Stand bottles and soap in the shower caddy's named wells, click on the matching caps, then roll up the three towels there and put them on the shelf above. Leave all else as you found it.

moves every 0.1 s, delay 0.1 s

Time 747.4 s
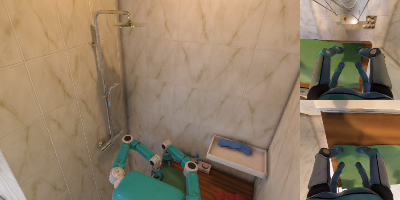C530 R544827541508600496527494404045t500471623i529500623m500529623r471500623e577777481 L518827498509599495404507473044t500529623i529500623m500471623r471500623e458769547

R497499500502500500500 L498500500
R494501502503500500500 L496502501
R491503503505500500500 L493504502501500501500
R488504504507499500500 L492506504501500502500
R488504504508499501500 L492507504501500502500
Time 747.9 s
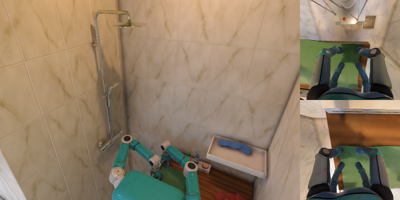C530 R541829543508600503527501404045t500471623i529500623m500529623r471500623e577778481 L515830500507600496404506473044t500529623i529500623m500471623r471500623e456770547

R488505504508500501500 L492508503
R491508504506500501500 L494510502501500501500
R494510502504500500500 L497510501
R498509500 L500508500
R499506499 L500506499
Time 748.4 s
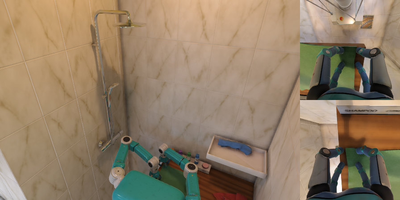C530 R537834545507599513528510404045t500471623i529500623m500529623r471500623e577781481 L513835501506600497404505473044t500529623i529500623m500471623r471500623e454773548

R500503499
hold
Li501500500
hold
Lm500503501r503500501
hold
Rm500501501 Lm500503501r503500501
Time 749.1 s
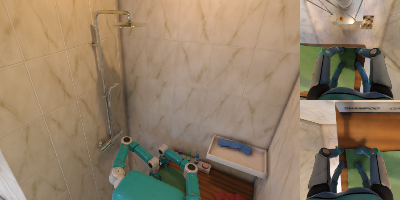C530 R537835545507599512528510404044t500471623i529500623m500529623r471500623e577782481 L513836501506600497404505473043t500529623i529500623m500473624r473500624e454773548

Lm500503501r503500501
Lm500503501r503500501
Lm500504501r504500501
hold
Lm500504501r504500501
Rm500502500
Lm500504500r504500500
Lm500504500r504500500
Lm500504500
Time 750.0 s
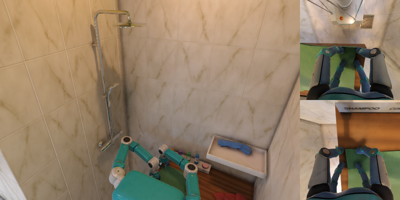C530 R537835545507599513528510404045t500471623i529500623m500529623r471500623e577782481 L513835501506600497404505473038t500529623i529500623m500478626r479500626e454773548

Rm500502501 Lm500504500r504500500
Rm500496501r504500501 Lm500505500
Lm500505499r504500500
Rm500496501r504500501 Lm500506499r504500500
Rm500496501r504500501 Lm500506499r505500499
Rm500496501r504500501 Lr507500498
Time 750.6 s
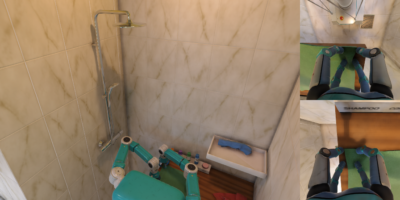C530 R537834545507599512528510404041t500471623i529500623m500526624r475500625e577782481 L513835501506600497404506473034t500529623i529500623m500482626r484500626e454773548

Rm500496501r504500501 Lm500506498
Rm500496501r504500501 Lm500507498
Rm500496501r504500501
Rr504500500
Rr506500499 Lm500506498
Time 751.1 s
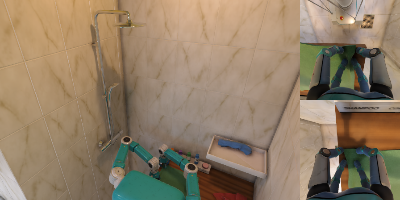C530 R537834545507599512528510404039t500471623i529500623m500524626r480500626e577781481 L513835501507600497404506473032t500529623i529500623m500484626r489500625e454773548

Rm500495500r507500498 Lm500506498
Rr507500498
Rm500495500r506500499 Lm500506498
Rm500494499r506500498
Rm500493499r507500498 Lm500506498
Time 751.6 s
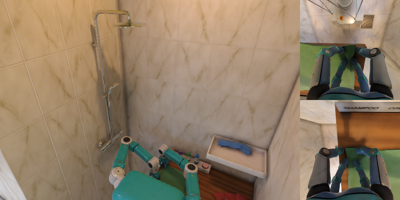C530 R537834545507599512528510404038t500471623i529500623m500522627r486500625e577781481 L513835501506600497404506473031t500529623i529500623m500484625r489500624e454773548

Rr507500498
R500501501m500493498r507500497
Rm500492498 Lm500506498
hold
Rm500493498 Lm500506498
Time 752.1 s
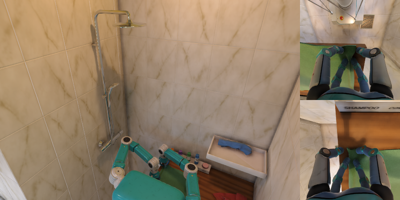C530 R537834545507599512528510404034t500471623i529500623m500518626r493500623e577781481 L513835501506600497404505473030t500529623i529500623m500485625r489500624e454773548

Rm500493498
Rm500493498 Lm500506498
R500499500m500493498
Rm500493498 L499500499m500506498
Rm500493498 Lm500506498
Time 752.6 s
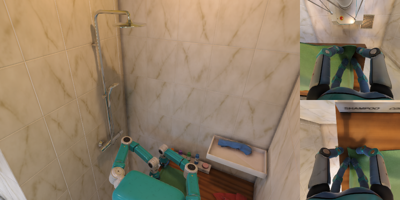C530 R537834545507599512528510404027t500471623i529500623m500511624r493500622e577782481 L513835501506600497404505473029t500529623i529500623m500486625r489500624e454773548

R499498499m500494498 L499499499m500506498
R499497499 Lm500506498
L499499499m500507498
hold
Lm500507497
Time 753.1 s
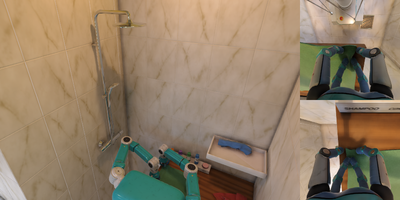C530 R537834545507599513528510404023t500471623i529500623m500508623r493500622e577781481 L513835501506600497404505473029t500529623i529500623m500487625r489500624e454773548

Lm500508497
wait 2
R499498499t500501500i499500500m500515500r485500501
R499497499t500498500i503500501m500524500r476500501
R499496500501500500500
R499496500i503500500
